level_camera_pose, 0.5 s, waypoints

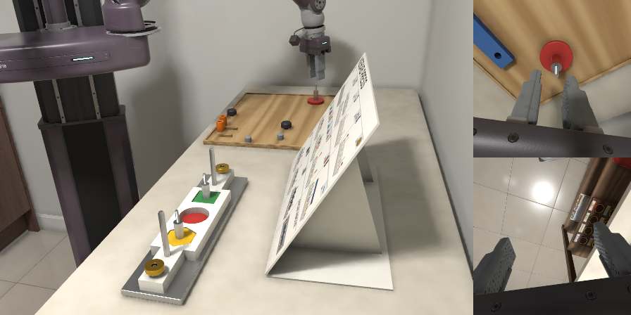R -490 154 746, 0 100 0, 98 0 22, 94. L 236 361 1368, 9 100 4, -49 1 87, 28. Base. Camera 465, -2 42 91, 100 6 0
R378538437500600500598500522094 L559590592509600504451501587028 B500500500

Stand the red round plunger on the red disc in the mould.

R378538436 L560590594509599505450501587028
